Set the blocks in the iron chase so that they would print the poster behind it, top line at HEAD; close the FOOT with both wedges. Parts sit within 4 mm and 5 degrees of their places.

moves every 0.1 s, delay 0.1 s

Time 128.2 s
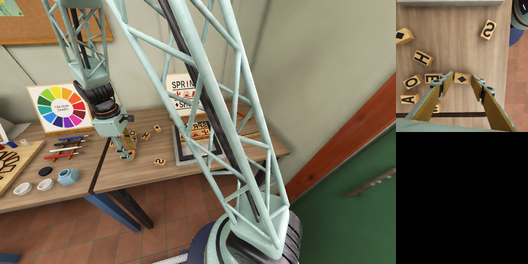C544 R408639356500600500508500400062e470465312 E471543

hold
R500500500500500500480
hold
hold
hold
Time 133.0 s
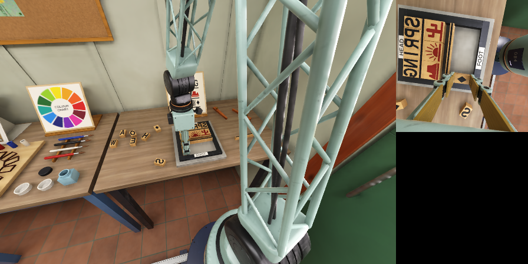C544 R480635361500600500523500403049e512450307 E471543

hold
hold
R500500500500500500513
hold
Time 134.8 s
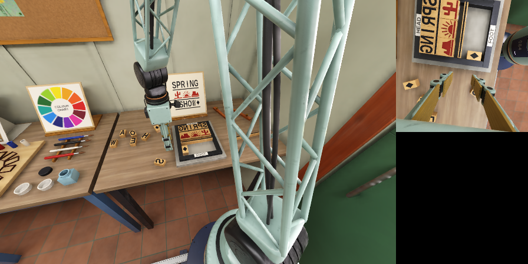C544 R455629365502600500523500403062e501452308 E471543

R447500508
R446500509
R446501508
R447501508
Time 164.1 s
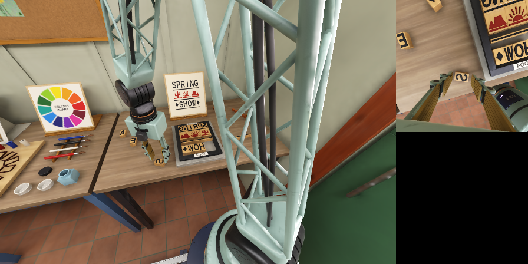C544 R449635346500600500598500480062e497452302 E471543

hold
hold
R500504500
R499508501
R499511501
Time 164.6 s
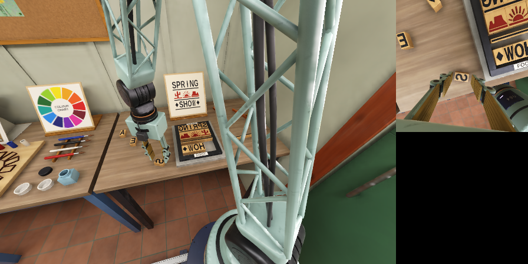C544 R449636346500600500598500480062e496452303 E471543

R500511500
R500507500
hold
hold
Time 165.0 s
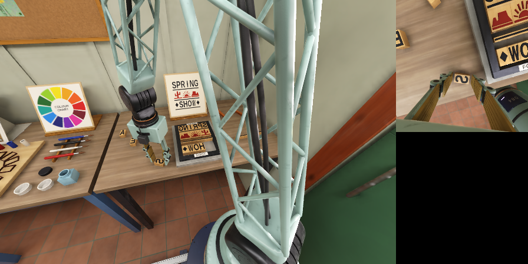C544 R448640346500600500598500480062e493454305 E471543

R500500500500500500479
hold
hold
hold
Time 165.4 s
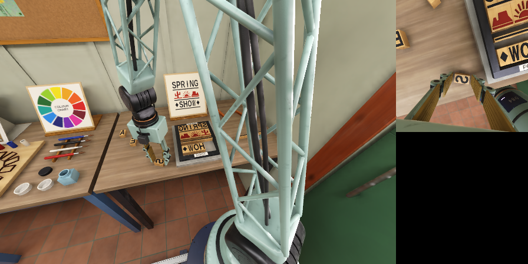C544 R448640346500600500598500480056e493454305 E471543

hold
hold
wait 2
R500490500
R501479500
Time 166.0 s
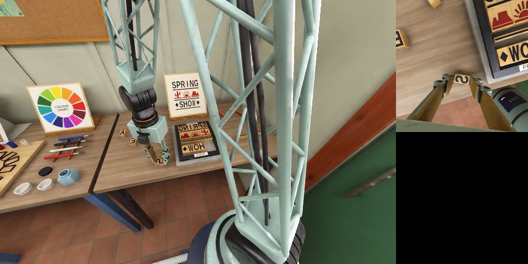C544 R448640346500600500598500480049e493454305 E471543

R506469501500505500500
R512466505500511500500
R523471509499515499500
R533481512499517499500
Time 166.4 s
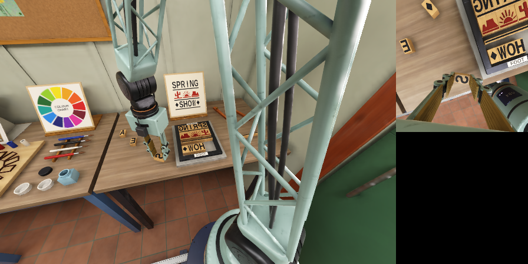C544 R452626347499600501595501469049e507448295 E471543

R539490514500518499500
R541495514500519498500
R541499515501519497500
R541500515501518497500
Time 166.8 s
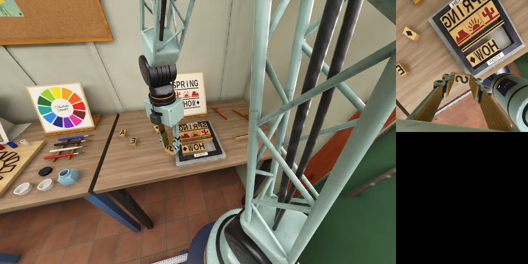C544 R466622353497600499585502447049e515447294 E471543

R542500514501518497500
R541501514501518497500
R541501514501519497500
R541501514501519496500
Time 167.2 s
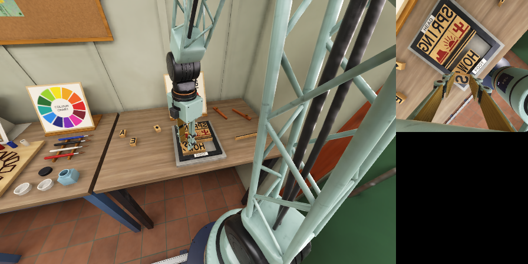C544 R484622359497600499567501426049e522446294 E471543

R541501514500518496500
R540501514500518497500
R535503512501518497500
R527506509501518497500
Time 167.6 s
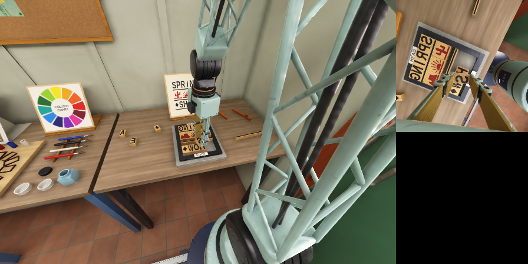C544 R501622366497600499544500410049e527446296 E471543

R516510505501514496500
R508512503500509497500
R502511501
R501507500501501499500
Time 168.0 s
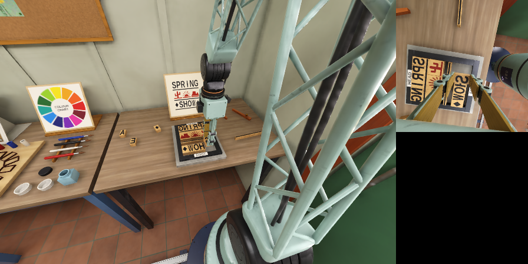C544 R509625369499600499524500403049e528447300 E471543

R500503500
hold
hold
hold
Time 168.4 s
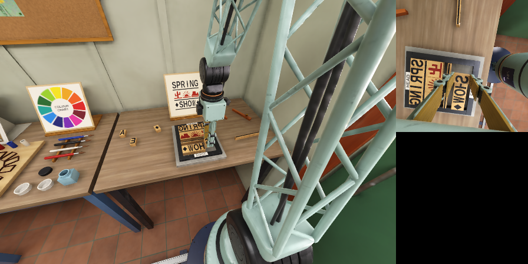C544 R509627369500600500523500403049e527447302 E471543

R500504500
R500509500
R500512500
R500512500
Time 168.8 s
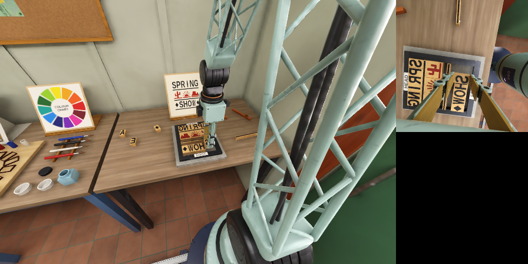C544 R509630369500600500523500403049e527447304 E471543

R499511500
R499508500
R499505499
R499502500
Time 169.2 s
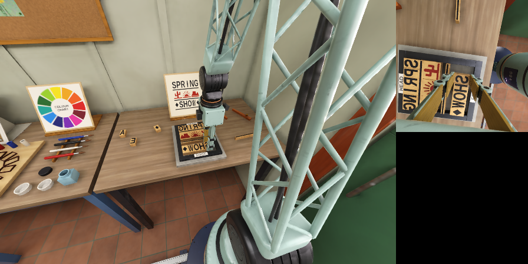C544 R509634368500600500523500403049e525449309 E471543

R499501500
hold
hold
R500500500500500500513
hold
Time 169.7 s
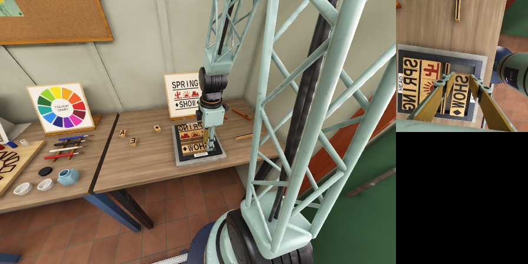C544 R509635368500600500523500403049e525449309 E471543

hold
hold
R500497500
R500491500
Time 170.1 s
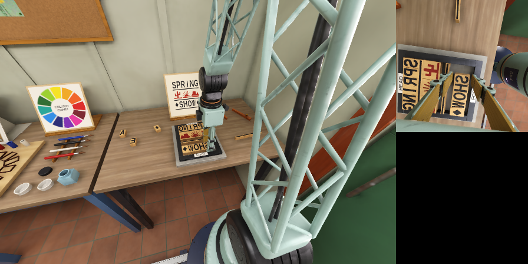C544 R509635368500600500523500403062e525449309 E471543

R494487503500499500500
R483488509499498500500
R471492516499496500500
R463497521500495500500
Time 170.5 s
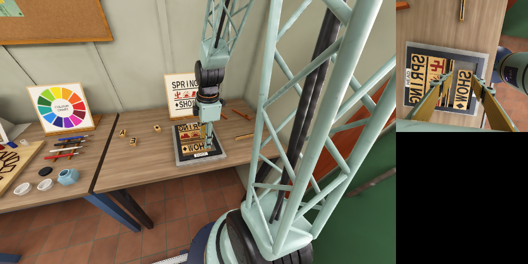C544 R502629372500600500526500404062e523449307 E471543

R458500523500495501500
R456501524500495501500
R456500524500495502500
R456501524500495502500
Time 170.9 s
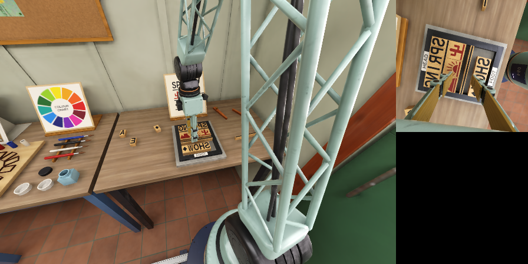C544 R485629381502600500533499406062e516451313 E471543

R457501524500494502500
R455501524501494502500
R456500524501495503500
R456501524501495503500
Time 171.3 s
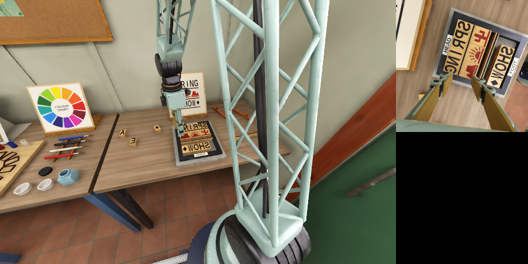C544 R466629391502600499541499409062e505456322 E471543

R457501524501495502500
R457501524501495502500
R458501524501495502500
R459501523501494502500
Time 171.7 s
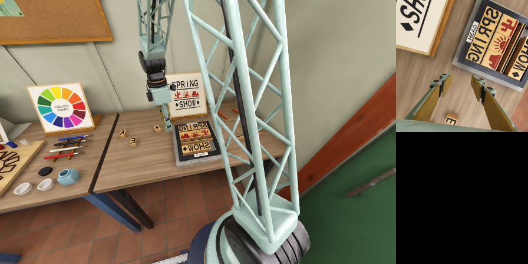C544 R447629401502600499548499412062e494462330 E471543

R463502520501494502500
R471505517501495502500
R480508512501496502500
R490511506501497502500
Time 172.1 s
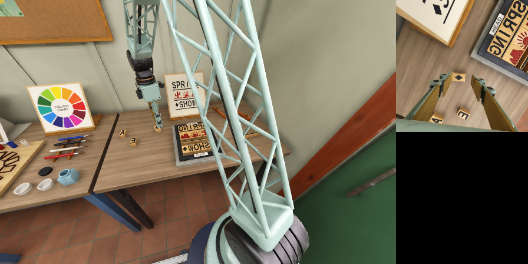C544 R432630409502600499555498416062e485469336 E471543

R497511502501498502500
R500509501
R501505500
hold
